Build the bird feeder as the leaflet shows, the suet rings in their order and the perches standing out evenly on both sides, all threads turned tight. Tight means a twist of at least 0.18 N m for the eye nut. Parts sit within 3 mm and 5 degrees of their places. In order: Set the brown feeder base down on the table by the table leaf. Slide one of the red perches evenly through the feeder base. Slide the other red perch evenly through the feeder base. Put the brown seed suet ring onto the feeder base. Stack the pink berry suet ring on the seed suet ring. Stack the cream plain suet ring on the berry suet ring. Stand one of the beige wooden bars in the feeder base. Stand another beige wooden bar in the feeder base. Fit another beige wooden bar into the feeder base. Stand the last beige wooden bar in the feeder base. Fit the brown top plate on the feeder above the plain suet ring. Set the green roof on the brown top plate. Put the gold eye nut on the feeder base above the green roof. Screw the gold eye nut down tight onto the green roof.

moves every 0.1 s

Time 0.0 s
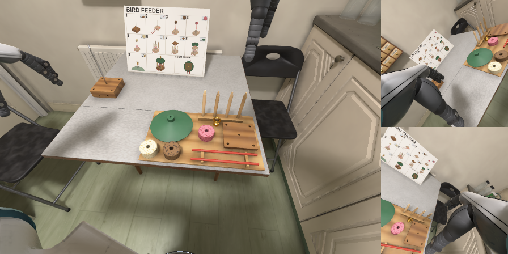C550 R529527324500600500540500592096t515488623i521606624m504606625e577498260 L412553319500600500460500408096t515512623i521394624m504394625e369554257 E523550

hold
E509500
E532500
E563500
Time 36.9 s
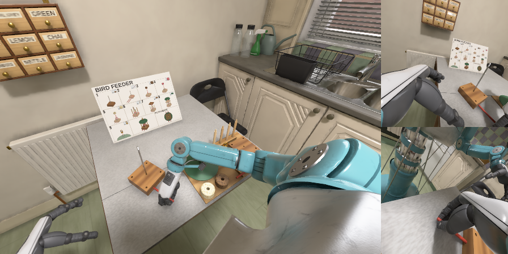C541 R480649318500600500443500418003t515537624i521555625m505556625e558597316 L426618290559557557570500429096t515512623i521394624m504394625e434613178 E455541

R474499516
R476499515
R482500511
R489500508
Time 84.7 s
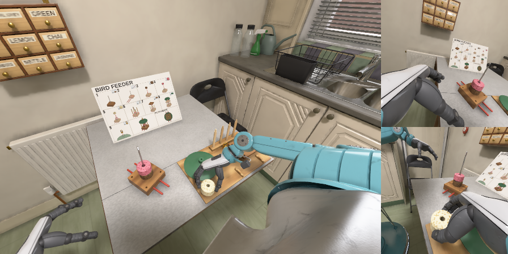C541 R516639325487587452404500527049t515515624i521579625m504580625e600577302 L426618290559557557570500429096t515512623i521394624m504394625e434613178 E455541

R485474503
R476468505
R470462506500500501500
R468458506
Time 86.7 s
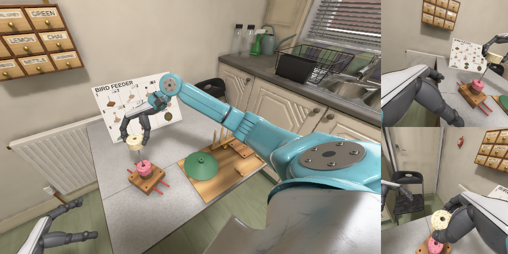C541 R454593341486587452404499527049t514515624i521579625m504580625e546577334 L426618290559557557570500429096t515512623i521394624m504394625e434613178 E455541

R500501500
hold
Rt502513498
hold
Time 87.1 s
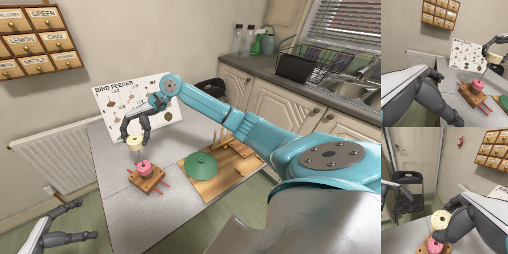C541 R454593341486587453404499527049t514515624i521579625m504580625e547577334 L426618290559557557570500429096t515512623i521394624m504394625e434613178 E455541

hold
R500502501500500499500
R500505501500500498500
R500509500
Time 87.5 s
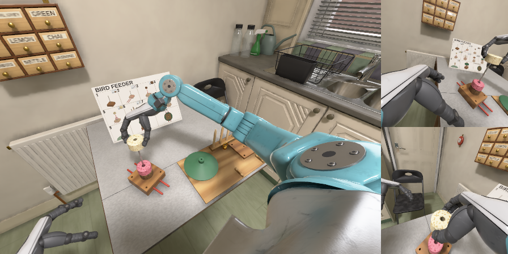C541 R454595342487587453404501527049t515515624i521579625m504580625e546577334 L426618290559557557570500429096t515512623i521394624m504394625e434613178 E455541

R500513500
R500519500
R500524500
R500533500
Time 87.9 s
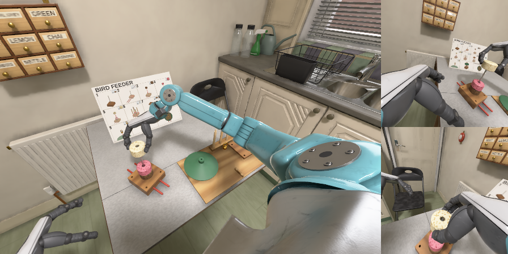C541 R454602341488587452404501527049t515515624i521579625m504580625e547580333 L426618290559557557570500429096t515512623i521394624m504394625e434613178 E455541

R500538500
R500537500
R500532500
R500524500
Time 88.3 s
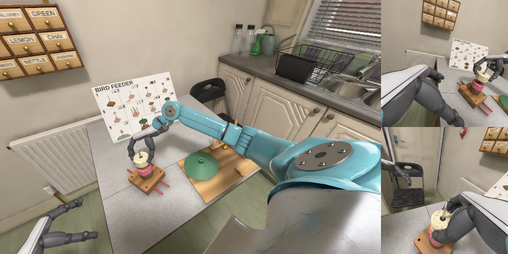C541 R454619342488587452404501527049t515515624i521579625m504580625e547586329 L426618290559557557570500429096t515512623i521394624m504394625e434613178 E455541

R500515500
R500508500
hold
hold
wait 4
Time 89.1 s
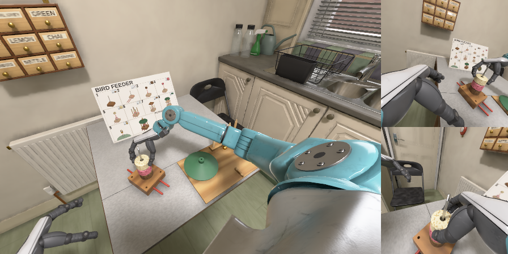C541 R454622342488587453404501527049t515515624i521579625m504580625e547587328 L426618290559557557570500429096t515512623i521394624m504394625e434613178 E455541

R500500500t500507500i500496500m500497500
Rt501500500i500499500m500499500
Rt500499500i500501500m500501500
Rt500499500i500502500m500502500
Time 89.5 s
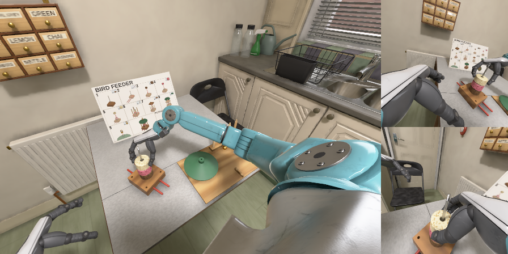C541 R454622342488587453404501527053t515513624i521580625m504581626e547587328 L426618290559557557570500429096t515512623i521394624m504394625e434613178 E455541

Rt500499500i500503500m500503500
Rt500498500i500503500m500503500
Rt500495500i500505500m500505500
hold
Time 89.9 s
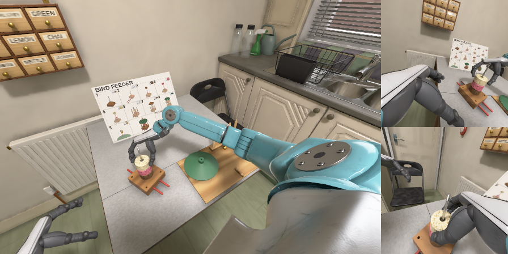C541 R454622342488587453404501527060t515509624i521584626m504585626e547587328 L426618290559557557570500429096t515512623i521394624m504394625e434613178 E455541

hold
hold
R501495503
R502486508
R504478512t500506500i500495500m500494500
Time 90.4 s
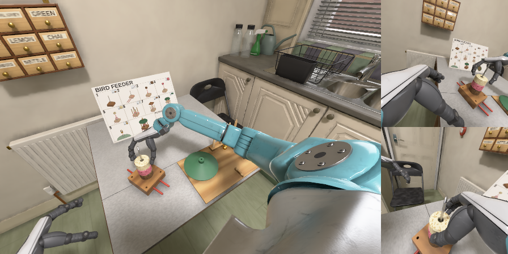C541 R454619343487587453404501527064t515508624i521586626m504586625e547586329 L426618290559557557570500429096t515512623i521394624m504394625e434613178 E455541

R507474515t500512500i500489500m500489500
R515472519t500512500i500488500m500488500
R527473522t500511500i500488500m500488500
R538477522t500510500m500489500
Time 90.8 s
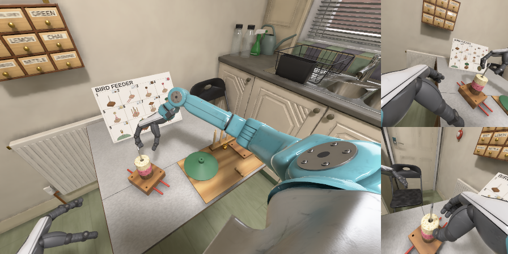C541 R461608351487587453404501527038t515520625i521573626m504573626e550580332 L426618290559557557570500429096t515512623i521394624m504394625e434613178 E455541

R545483521t500508500i500494500m500494500
R547486518499500500500t500503500i500496500m500496500
R549488515i500498500
R550490514502498499500t500505499i500495499m500497499
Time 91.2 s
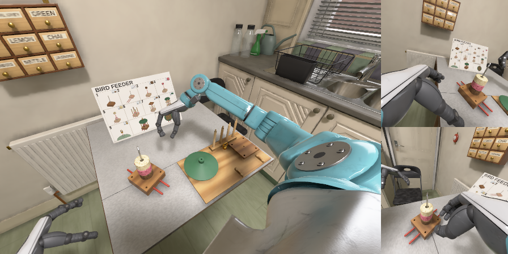C541 R478602358487587452404500527025t515526625i521567626m504567626e564575332 L426618290559557557570500429096t515512623i521394624m504394625e434613178 E455541

R550492513506496499500t500502500i500499500m501500500
R548496515510495499500t500501500
R546503519513493498500m500501500e529480494
R545509522515492498500
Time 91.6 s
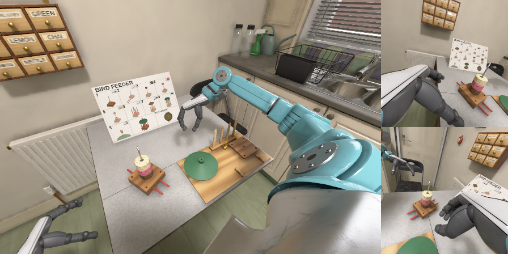C541 R502600365491593464402499520022t515528624i521565626m504566625e578567330 L426618290559557557570500429096t515512623i521394624m504394625e433613178 E455541

R544513524515492498500
R542515524515492498500
R541517524516492497500
R536516522515493498500
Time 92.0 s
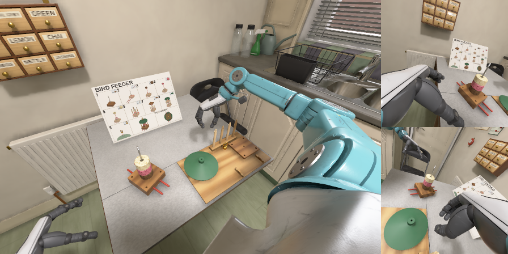C541 R521606376497599486400498508023t515528624i521565626m504566625e586561326 L426618290559557557570500429096t515512623i521394624m504394625e434613178 E455541

R530515519513494498500
R520514513509495498500
R511513506505497499500
R504510502
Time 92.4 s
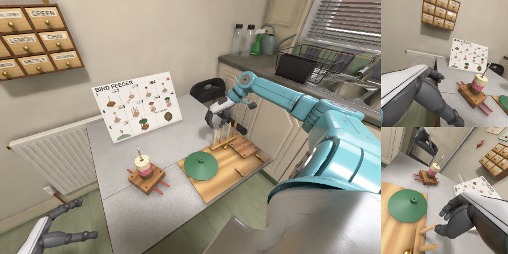C541 R530612383499600499400499500023t515528624i521565626m504566625e589561324 L426618290559557557570500429096t515512623i521394624m504394625e434613178 E455541

R501505501501500499500
R499501500
hold
hold
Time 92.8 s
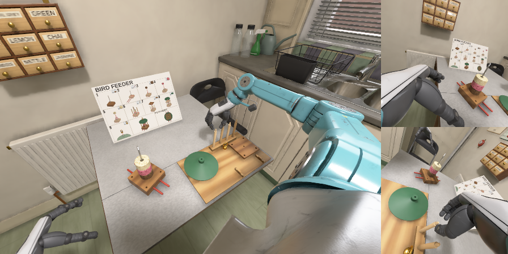C541 R530613383500600500400500500023t515528624i521565626m504566625e589562324 L426618290559557557570500429096t515512623i521394624m504394625e434613178 E455541

hold
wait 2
R500510500
R500520500
R500523500500501501500
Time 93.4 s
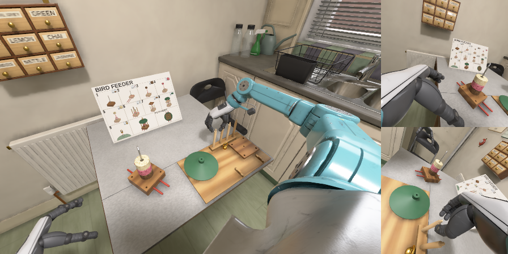C541 R530619383500600500400500501023t515528624i521565626m504566625e588564324 L426618290559557557570500429096t515512623i521394624m504394625e434613178 E455541

R499520500t500503500i500497500m500497500
R500519500500500500500t500502500i500498500m500499500
R500516500t501507499i500495499m500498500
R500510500t500501500i500499500
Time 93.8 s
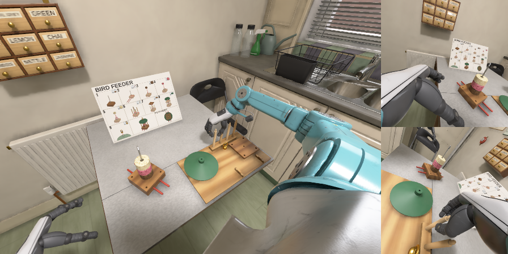C541 R530626383500600500400500501016t516532624i521562625m504564625e586569323 L426618290559557557570500429096t515512623i521394624m504394625e434613178 E455541

R500504500t500504499i500496499m500498499
R500501500t499499500i500499500m500498500
Rt500502500i500498500m500499500
Rt500506499i500497499m500498500
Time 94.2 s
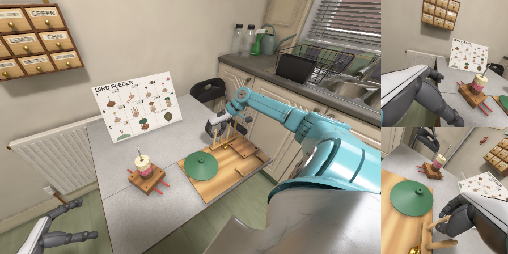C541 R530627383500600500400500501013t515533624i521560625m504562625e586569323 L426618290559557557570500429096t515512623i521394624m504394625e434613178 E455541

Rt500503500i500497500m500496500
Rt500502500i500497500m500496500
Rt500501501i500498501m500496500
Ri500496500m500495500
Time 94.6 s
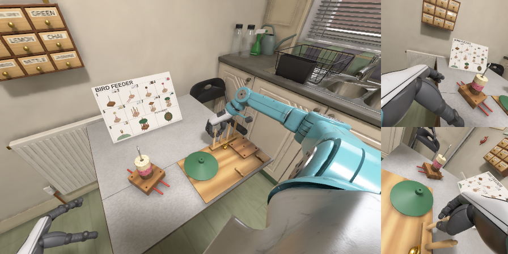C541 R530627383500600500400500501006t515536624i521557625m504558625e586569323 L426618290559557557570500429096t515512623i521394624m504394625e434613178 E455541

Rt500498500i500496500m500501500
Ri500495500m500501500
Rt500504499i500499499m500498499
Rt500509498i499497498m500496499
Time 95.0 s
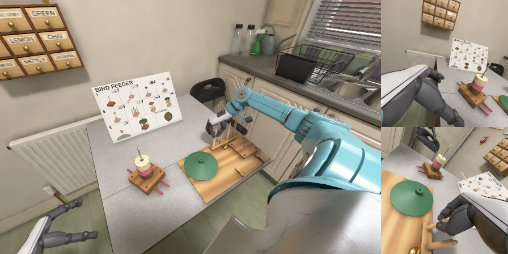C541 R530627383500600500400500501004t515536624i521552625m504558625e586569323 L426618290559557557570500429096t515512623i521394624m504394625e434613178 E455541

Rt500508498
R500499500
R500495500t500506498i500498499m501495498
R500490500t500507498i500497499
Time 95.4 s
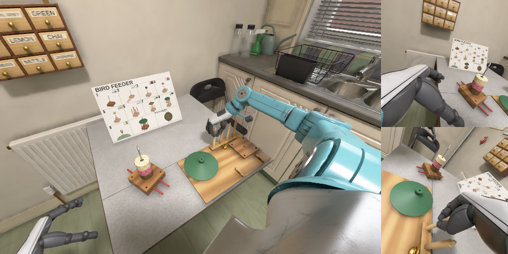C541 R530625383500600500400500501002t516538624i521552624m504558625e586569323 L426618290559557557570500429096t515512623i521394624m504394625e434613178 E455541

R500488500
R500488500
R500492500t499507498
hold
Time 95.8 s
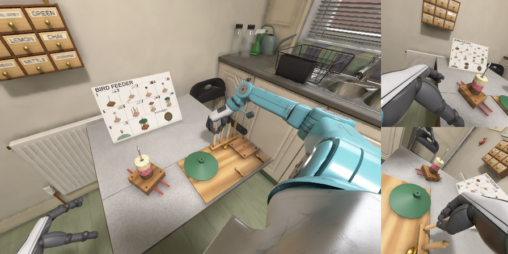C541 R530621383500600500400500501001t516538624i521552624m504558625e587566324 L426618290559557557570500429096t515512623i521394624m504394625e434613178 E455541

hold
R500500500
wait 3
R498495499
R493489498500501500500
R483485495501502500500e502490502
